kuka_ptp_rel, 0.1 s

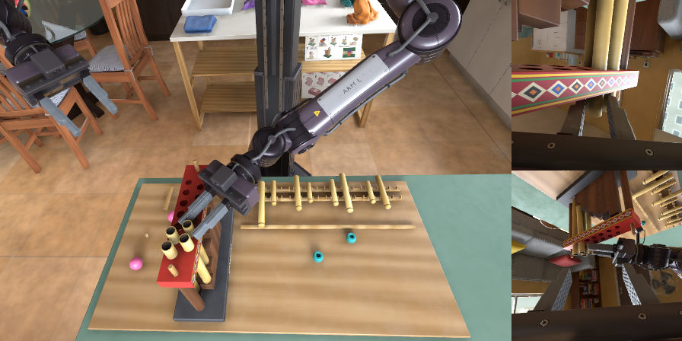R joints 97 54 -109 93 -31 30 67, 583 -120 369, 20 74 -64, -97 26 0, 64. L joints 47 38 -94 82 36 -18 64, 659 97 239, 93 -33 -17, 34 94 0, 26. Torso joints 909. Base. Camera 831 310 662, -59 -28 -76, -37 93 -5

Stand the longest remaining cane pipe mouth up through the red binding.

L: PTP_REL {A1 0.03, A2 0.04, A3 0.03, A4 0.10, A5 -0.04, A6 -0.06, A7 -0.03}
L: GRIP(31.1)
